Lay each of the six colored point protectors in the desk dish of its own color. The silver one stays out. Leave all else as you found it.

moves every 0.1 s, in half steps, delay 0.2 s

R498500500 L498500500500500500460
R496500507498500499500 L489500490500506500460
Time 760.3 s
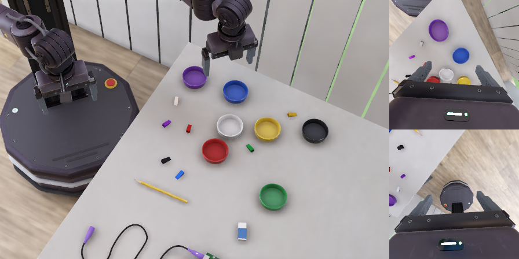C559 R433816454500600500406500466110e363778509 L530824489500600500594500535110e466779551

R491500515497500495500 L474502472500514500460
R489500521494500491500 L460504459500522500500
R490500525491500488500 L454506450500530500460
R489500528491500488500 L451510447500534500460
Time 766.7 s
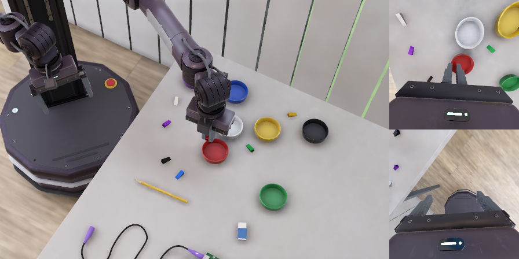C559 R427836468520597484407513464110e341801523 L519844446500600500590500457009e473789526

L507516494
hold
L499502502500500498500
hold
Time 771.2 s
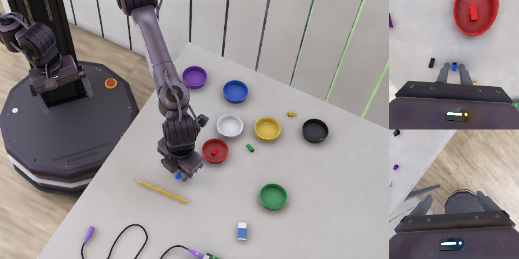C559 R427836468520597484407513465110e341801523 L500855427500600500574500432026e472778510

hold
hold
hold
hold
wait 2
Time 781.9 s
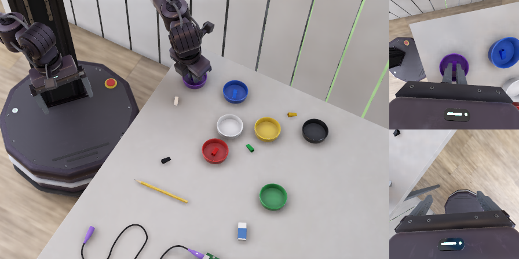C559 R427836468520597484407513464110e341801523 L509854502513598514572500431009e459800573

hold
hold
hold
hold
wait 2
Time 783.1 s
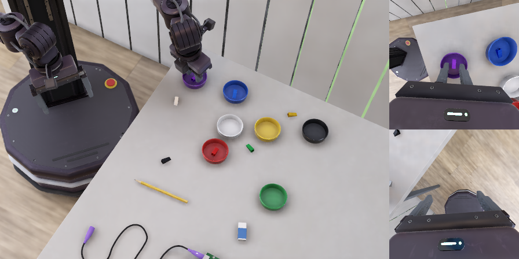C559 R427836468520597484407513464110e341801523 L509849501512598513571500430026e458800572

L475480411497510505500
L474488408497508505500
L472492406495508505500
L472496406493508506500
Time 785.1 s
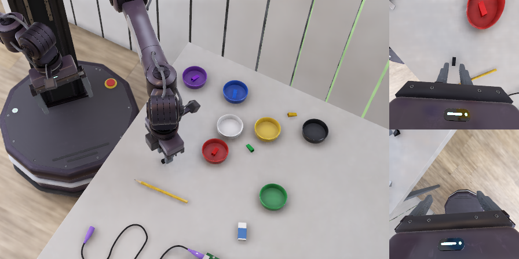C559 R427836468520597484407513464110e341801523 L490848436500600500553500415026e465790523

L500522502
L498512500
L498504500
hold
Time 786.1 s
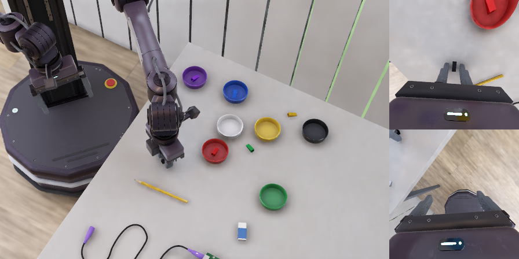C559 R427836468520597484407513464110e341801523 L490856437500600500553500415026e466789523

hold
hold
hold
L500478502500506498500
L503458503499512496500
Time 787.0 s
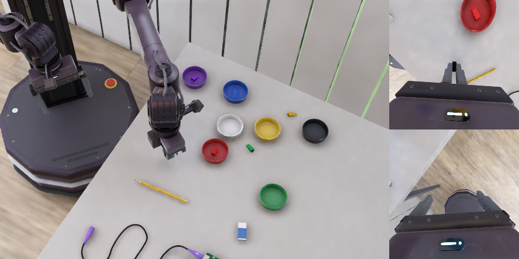C559 R427836468520597484407513464110e341801523 L494846438504600500544498410009e467790524

L591462524502522491500
L593468525501522489500
L595472525499522490500
L595474525499522490500
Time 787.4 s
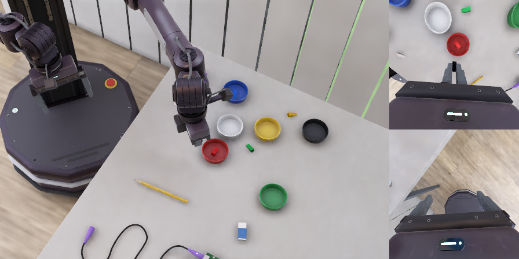C559 R427836468520597484407513464110e341801523 L513837442510599500528497404009e474789525

L595474525502522491500
L593478525502522491500
L595478525499522490500
L596480527499524490500
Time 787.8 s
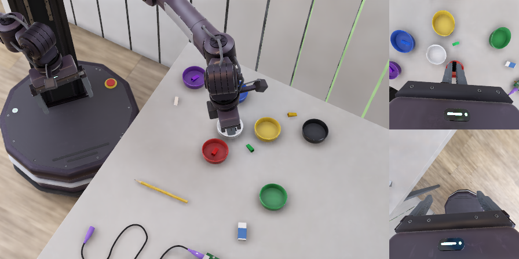C559 R427836468520597484407513464110e341801523 L534831447517599498511496401009e483785526

L596478527501522489500
L596480527502522491500e546468509
L595482525500522492500
L595484525499522490500
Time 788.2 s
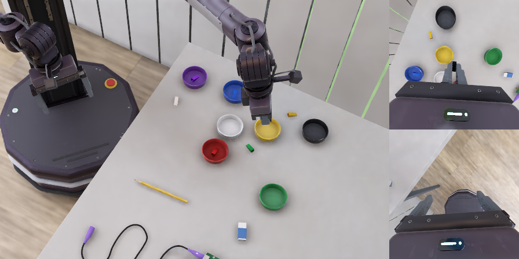C559 R427836468520597484407513464110e341801523 L556827452524597495494497400009e494779528

L594484527501522489500
L591484526499522490500
L578488521499520490500
L558490516500518492500
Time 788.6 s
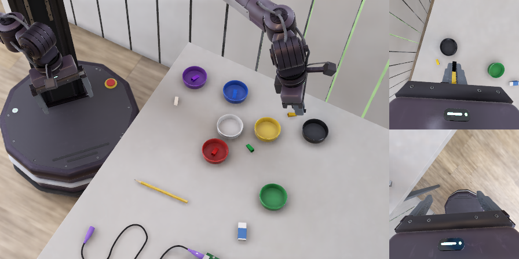C559 R427836468520597484407513464110e340801523 L577824457529595491476498403009e505770529

L535494509
L518496506500504498500
hold
L500498502
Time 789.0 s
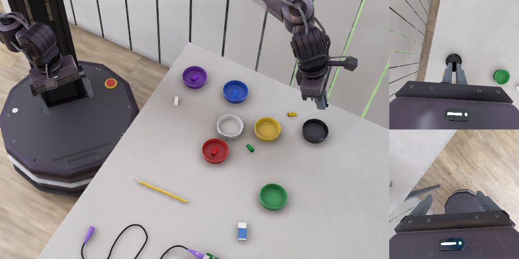C559 R427836468520597484407513464110e341801523 L589822460532594488466499406009e511761529

hold
L496498501
hold
hold
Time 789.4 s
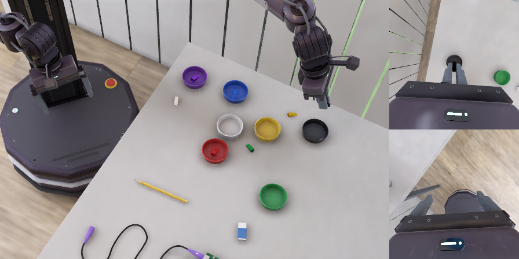C559 R427836468520597484407513464110e341801523 L590822460532594488466499406009e511761529

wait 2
L496498501
L496498499
hold
L496498501
hold
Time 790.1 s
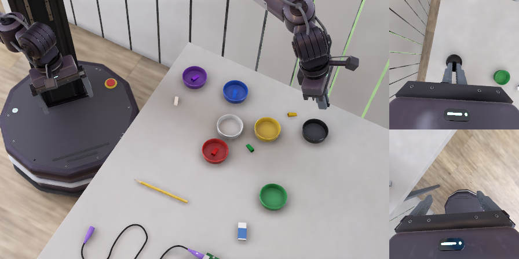C559 R427836468520597484407513464110e341801523 L590822460532594488466499406009e511761529

hold
R498504500 L499502502
R498514500e500516502 L499512502e500516498
R498530500e500534502 L498528500e500534498
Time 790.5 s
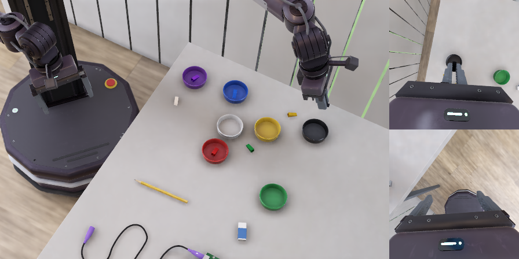C559 R427836468520597484407513464110e341801523 L590822460532594488466499406009e511761529

R498544500e498542500 L496544501e500544498
R498552500e498540500 L498552500e500540498
R496548501e499540502 L498546500e500538498
R497544503e499540502 L498538500e500540498
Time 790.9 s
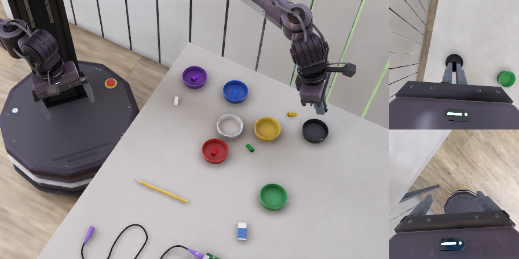C559 R427844468520597484407513464110e341806523 L590830460532594488466499406009e511767529

R499538502e500540500 L496536501e500540500
R498538500e500540500 L496538501e500538500
R500538500e502540500 L499536502e500538500
R498538500e500540500 L499536502e500538500
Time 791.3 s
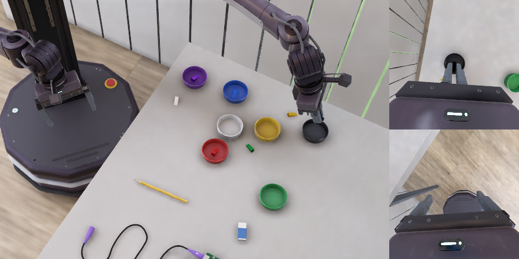C559 R427854468520597484407513465110e340815523 L589840460532594488466499406009e511776529

R498532500e502540500 L499530502e500538500
R498518500e502532500 L498516500e502530500
hold
hold
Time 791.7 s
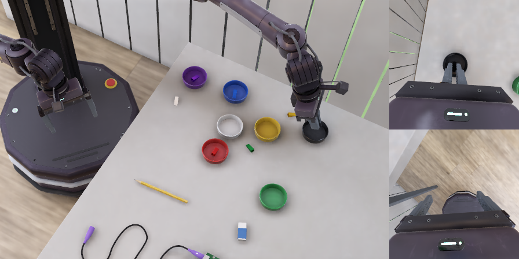C559 R427861468520597484407513465110e340824523 L590847460532594488466499406009e511785529

hold
hold
L496502501
L500510498
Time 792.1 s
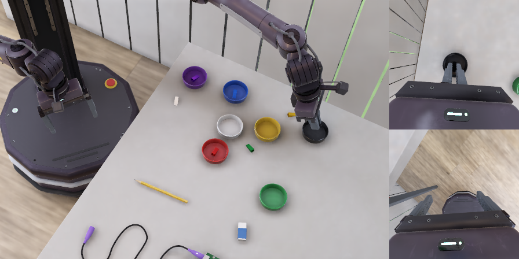C559 R427861468520597484407513464110e341826523 L590847460532594488466499406009e511786529

L501518498502502500500
L501522498
L500524498
L500518500
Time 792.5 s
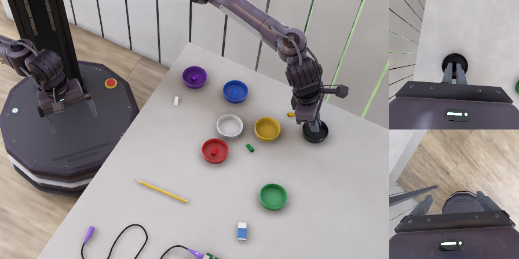C559 R427861468520597484407513464110e341826523 L590850459532594489465500406009e511785528

L498512500
hold
hold
hold
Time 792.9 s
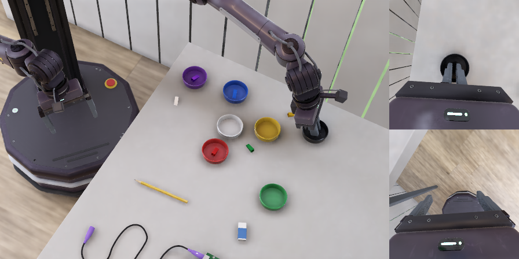C559 R427861468520597484407513464110e341826523 L591854459532594488465500406009e511784526

L496500501500500500517
hold
hold
hold
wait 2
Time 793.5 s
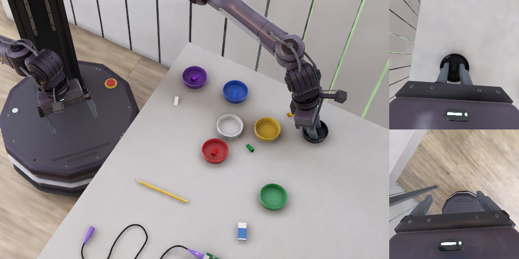C559 R427861468520597484407513464110e341826523 L590854459532594489465500406026e511784526

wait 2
L499478502499492504500
L497458503500484508500
L488454511502478514500
L476464521501472518500
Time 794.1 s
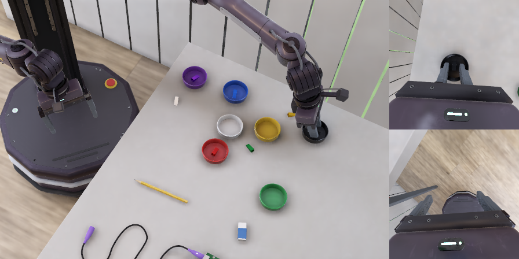C559 R427861468520597484407513464110e341826523 L591851459530595489469499405026e511783525

L466476529501470520500
L460486535502468522500
L458496536502468522500
L458504536501470520500
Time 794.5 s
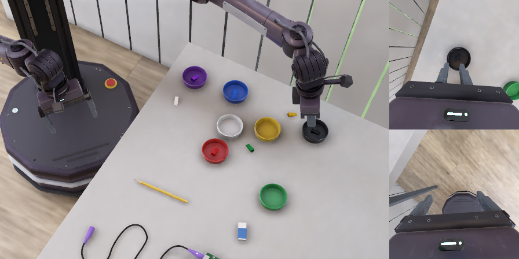C559 R427861468520597484407513464110e341826523 L585844464518598496490497401026e511782525

L461514535503472520500e485528504
L468520529503476518500e486524502
L479520516501484510500e492512502
L489514507
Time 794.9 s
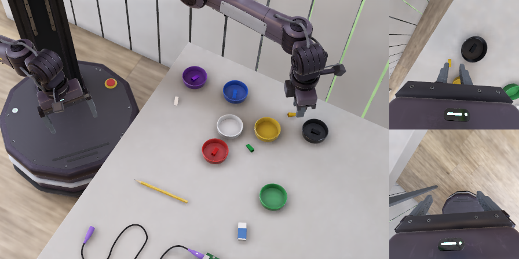C559 R427861468520597484407513464110e341826523 L577846471504600499512499401026e509788527

L495506503500498502500
hold
hold
hold
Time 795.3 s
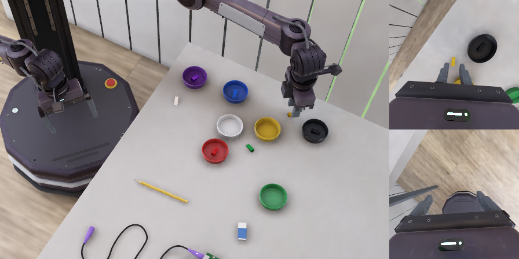C559 R427861468520597484407513464110e341826523 L576848472500600500518500402026e508790527

L497518503
L495536505
L495536505
L497524503
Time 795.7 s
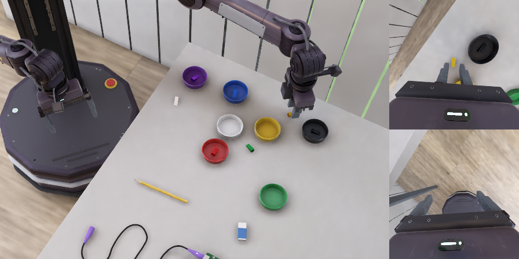C559 R427861468520597484407513464110e341826523 L576851473500600500518500402026e508789527

L499510502
hold
hold
hold
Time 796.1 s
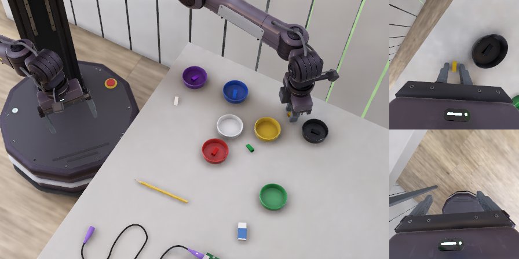C559 R427861468520597484407513464110e341826523 L576856473500600500518500402026e508790528

L496500501500500500474
hold
L498498500
hold
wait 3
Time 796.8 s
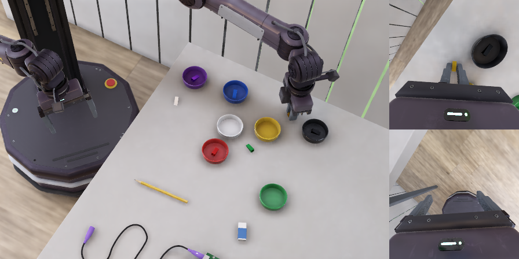C559 R427861468520597484407513464110e341826523 L576856473500600500518500402010e508790528

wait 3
L498478500500508500500
L496460499500516500500
L485452491500524500500
L473458482500530500500
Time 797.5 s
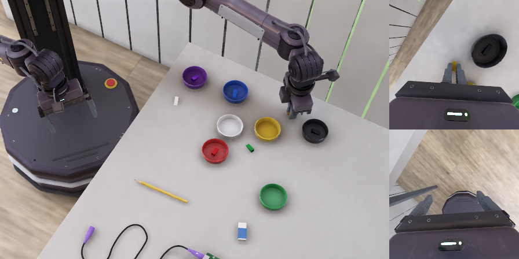C559 R427861468520597484407513464110e341826523 L576854473500600500515500401009e508790528

L462468473500532500500
L455480468500534500500
L452490465500534500500
L452498467500534500500
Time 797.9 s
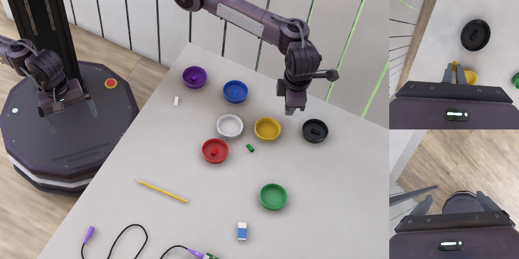C559 R427861468520597484407513465110e341826523 L571845469500600500494500400009e506790525

L457508470500530500500
L462518473500524502500
L475518484500516502500
L488514495500508500500
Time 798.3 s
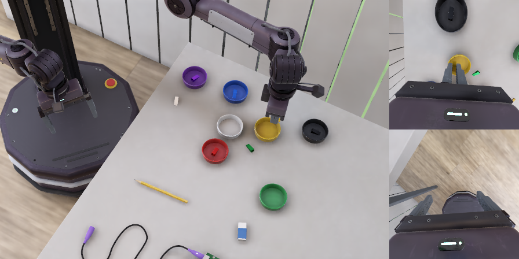C559 R427861468520597484407513464110e341826523 L561845462501600500469500405009e502792522

R499500502 L496508499
hold
hold
hold
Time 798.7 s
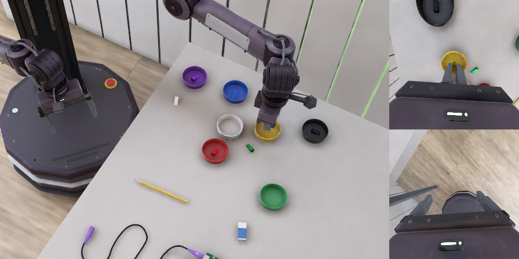C559 R427861468520597484407513464110e341826523 L558848459500600500462500407009e501792521

L501516504
L501532506
L499530504
L500518502
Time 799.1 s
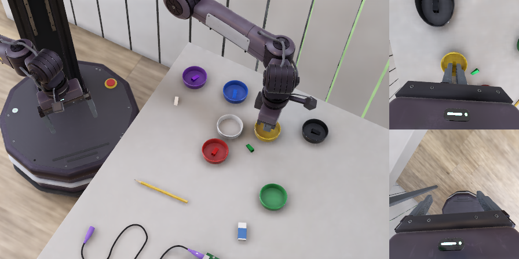C559 R427861468520597484407513464110e340826523 L558851460500600501462500407009e502792522

L498510500
hold
hold
hold
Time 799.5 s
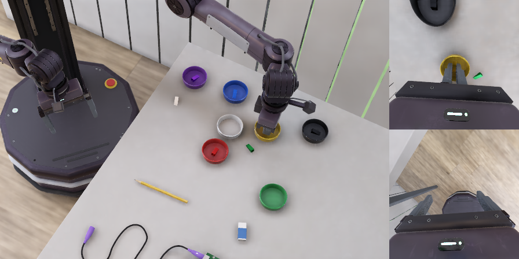C559 R427861468520597484407513464110e340826523 L558855460500600500462500407009e503792523

L498498500500500498517
hold
L499500502500500500500
hold
hold
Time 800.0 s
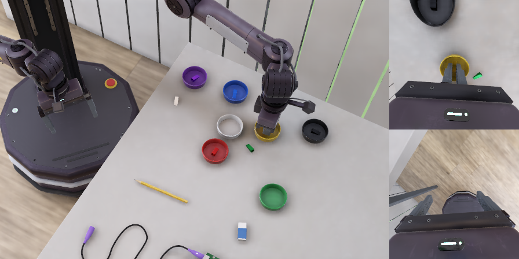C559 R427861468520597484407513464110e341826523 L558854460501600500462500407009e502793523

L496498501
hold
hold
hold
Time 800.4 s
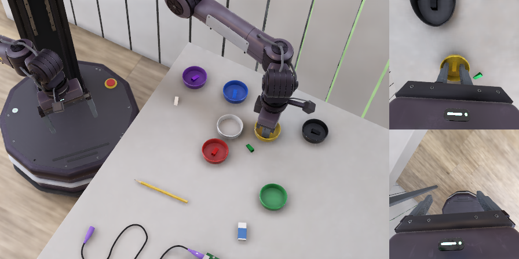C559 R427861468520597484407513464110e341826523 L558854460500600500462500407026e502793523

L498478500497506497500
L498460499494512491500
L495460497488518487500
L492468492486522485500
L487476483485524483500
